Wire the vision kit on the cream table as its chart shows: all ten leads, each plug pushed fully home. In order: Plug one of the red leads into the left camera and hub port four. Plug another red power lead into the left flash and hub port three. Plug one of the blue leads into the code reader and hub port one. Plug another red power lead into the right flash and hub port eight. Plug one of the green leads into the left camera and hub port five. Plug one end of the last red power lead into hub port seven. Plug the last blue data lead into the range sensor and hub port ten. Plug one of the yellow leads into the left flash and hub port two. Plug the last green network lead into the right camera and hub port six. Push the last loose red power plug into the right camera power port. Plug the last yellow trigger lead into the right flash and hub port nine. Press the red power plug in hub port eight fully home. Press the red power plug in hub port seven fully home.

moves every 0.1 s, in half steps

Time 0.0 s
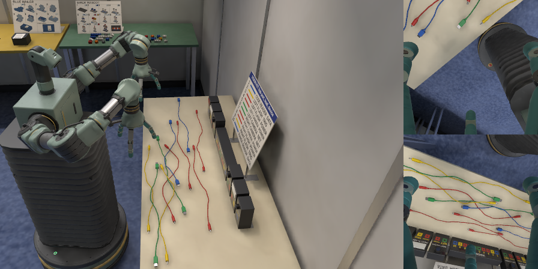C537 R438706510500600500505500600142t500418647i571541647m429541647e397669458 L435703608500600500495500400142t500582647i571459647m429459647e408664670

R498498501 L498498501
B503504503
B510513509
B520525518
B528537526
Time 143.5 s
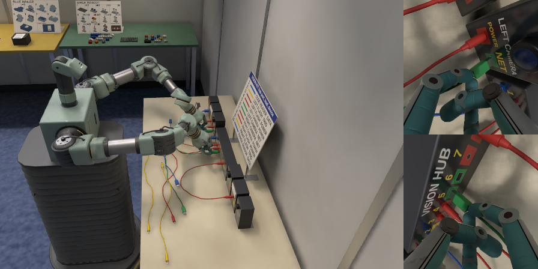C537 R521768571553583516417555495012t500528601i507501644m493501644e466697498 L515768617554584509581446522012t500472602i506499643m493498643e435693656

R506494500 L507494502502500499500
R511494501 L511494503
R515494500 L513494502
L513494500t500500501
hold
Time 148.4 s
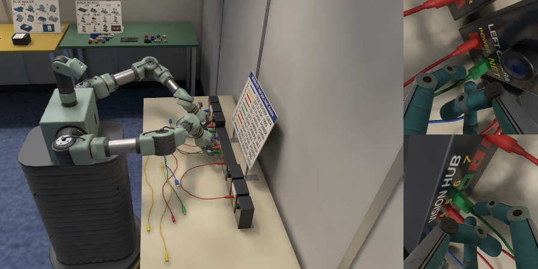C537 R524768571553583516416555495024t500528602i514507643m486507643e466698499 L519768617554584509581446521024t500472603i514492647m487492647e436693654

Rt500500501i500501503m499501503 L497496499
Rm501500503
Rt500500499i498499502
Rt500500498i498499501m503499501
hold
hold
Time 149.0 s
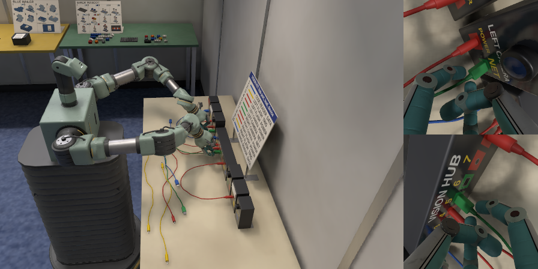C537 R524768571553583516416555495024t500528601i514508646m486508647e466698499 L519768617554584509581446521024t500472603i514492647m487492647e436693654

hold
R486478496t500500501 L486478496
R477460493t500500502 L475460495500498500500
R462438481499504498500e496450480 L457438491502490499500
R452432461499512498500e493436471 L446430488503480497500
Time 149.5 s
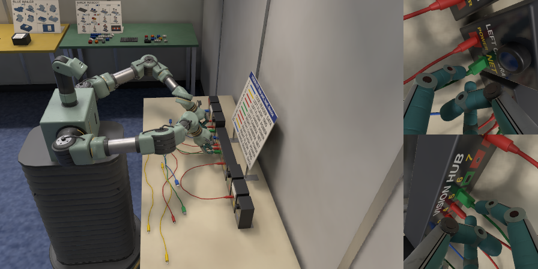C537 R523765571553583517416555495023t500528602i513507646m487508647e466694498 L517765617554584509581446522024t500472603i514492647m487492647e435690656

R446440431496524495500 L440438484505466496500
R445454402494534494500 L441454486507458496500
R449470388491540492500 L446470484509452495500
R454480384491542492500 L451480484509448495500
R457484388491542492500 L453482484510448493500
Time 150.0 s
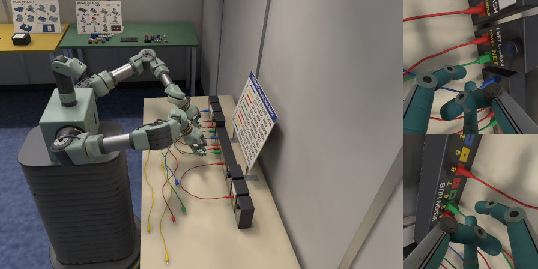C537 R513755556558581504419558508023t500528603i513507646m487508647e464681488 L506755615552582525572442538023t500472603i514492647m487492647e435681651

R457486392491540492500 L453486484509446495500e532468431
R458486396491540492500 L454484481511448494500e532470429
R457486400491540492500 L455486477509448495500
R459488404491540492500 L454488475509448495500
R457488407491540492500 L455488472506448494500
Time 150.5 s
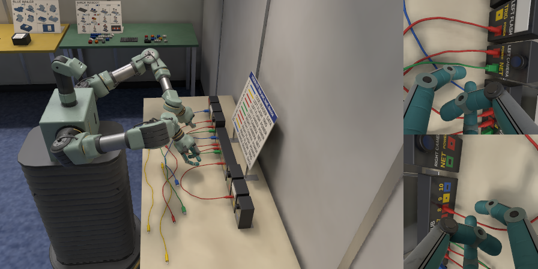C537 R504752533561577481428564528023t500528602i513507646m487508647e461675482 L496753612541577549551436558024t500472603i514492647m487492647e441675638

R458490409492540494500 L455490470505446496500
R456492409492540496500 L454494469503446497500
R457498411496540499500 L455496464501446497500
R457502411498542501500 L455500464499448498500
R457504411503542503500 L457502464497448499500
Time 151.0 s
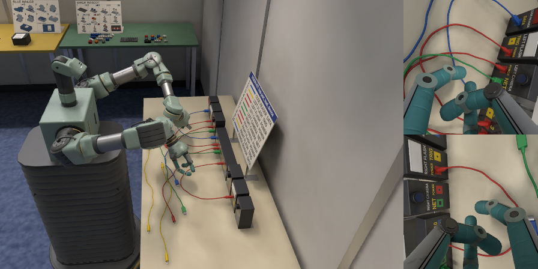C537 R496752514555575463439567543023t500528603i513507646m487508647e459672476 L487752606523575562525434571024t500472603i514492647m487492647e446675626

R457508413503542503500e491502452 L457506465497448499500
R458508415506540504500 L457508465496448499500
R459510419506540504500 L457508465494448500500
R458510421506540504500 L457508465492448501500
R458510423506540504500 L457510464492448501500
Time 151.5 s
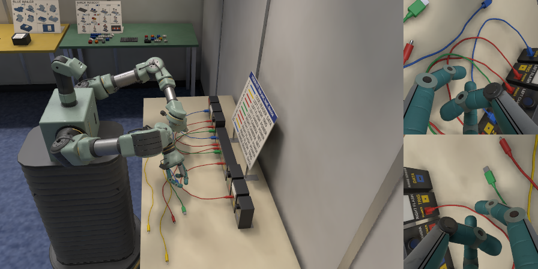C537 R488754497541578452452563561023t500528603i513507646m487508647e456672466 L479754599501577564498436577024t500472603i514492647m487492647e449678619

R456510424506542506500 L458510461491446499500
R455510424506542506500 L459512457491448499500
R454516429506544506500 L461516450491448499500
R454522437506542504500 L461520443492450501500
R461532462504534505500 L468530441494456500500
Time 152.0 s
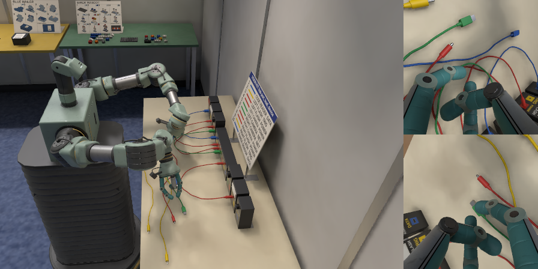C537 R479756484525581447467559574023t500528602i513507646m487508647e453676453 L471756591482580557473441576024t500472603i514492647m487492647e451685616

R471538488503522503500 L476540445494466500500
R483542506 L486546463
R490542509 L492544482498490501500
R496530506500502500500 L494532496
hold
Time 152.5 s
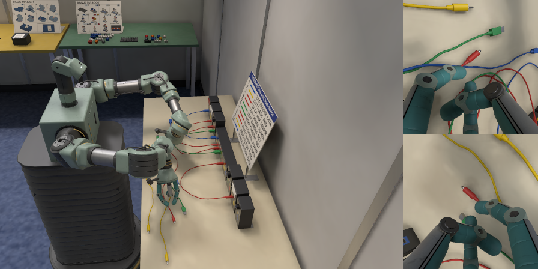C537 R475765481517582445476557578023t500528603i513507646m487508647e455683453 L467765583471582550459442571024t500472603i514492647m487492647e453694613

hold
hold
L498498501
hold
hold
hold
